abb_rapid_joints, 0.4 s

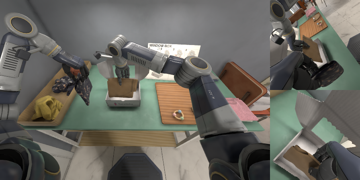R joints -5 96 -83 58 78 -90 60, 529 91 185, -37 0 -93, 93 5 -37, 8, tips 16 32 124, 22 55 125, 4 54 125, -13 52 121, -28 53 110. L joints 54 84 -49 81 102 -111 -47, 459 281 273, -3 14 -99, -17 98 14, 17, tips 15 -28 124, 21 -59 126, 5 -60 125, -12 -60 122, -27 -58 109. Torso joints 508. Base. Head 0 49. Camera 113 2 587, 66 0 -75, 0 -100 0
T_ROB_R: MoveAbsJ [-4.9,95.6,-83.2,57.7,78.1,-90.1,59.7], vmax, fine, tool0;
T_ROB_R: g_MoveTo 7.6;
T_ROB_R: Set_thumb [15.8,32.0,124.1];
T_ROB_R: Set_index [22.2,55.3,124.8];
T_ROB_R: Set_middle [4.0,53.9,124.9];
T_ROB_R: Set_ring [-12.6,51.7,120.7];
T_ROB_R: Set_little [-27.8,52.6,109.5];
T_ROB_L: MoveAbsJ [53.9,84.1,-49.4,80.6,101.6,-110.9,-47.2], vmax, fine, tool0;
T_ROB_L: g_MoveTo 17.1;
T_ROB_L: Set_thumb [15.2,-27.5,124.5];
T_ROB_L: Set_index [21.3,-59.5,125.9];
T_ROB_L: Set_middle [4.6,-59.8,124.7];
T_ROB_L: Set_ring [-12.2,-59.8,121.5];
T_ROB_L: Set_little [-27.3,-57.7,109.3];
Set_torso [508.0];
Set_base [0.0,0.0,0.0];
Set_head [0.0,48.6];

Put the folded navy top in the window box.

T_ROB_R: MoveAbsJ [-4.5,89.6,-84.9,59.3,74.4,-86.0,61.3], vmax, fine, tool0;
T_ROB_R: g_MoveTo 0.0;
T_ROB_R: Set_thumb [17.0,50.4,118.0];
T_ROB_R: Set_index [20.4,42.9,119.3];
T_ROB_R: Set_middle [4.8,48.8,121.8];
T_ROB_R: Set_ring [-12.1,49.2,119.5];
T_ROB_R: Set_little [-27.4,53.4,109.5];
T_ROB_L: g_MoveTo 2.5;
T_ROB_L: Set_thumb [14.1,-49.6,117.4];
T_ROB_L: Set_index [19.9,-45.3,120.8];
T_ROB_L: Set_middle [4.5,-54.4,122.5];
T_ROB_L: Set_ring [-11.8,-58.5,120.7];
T_ROB_L: Set_little [-26.9,-55.6,108.6];
Set_base [0.0,-0.2,0.0];
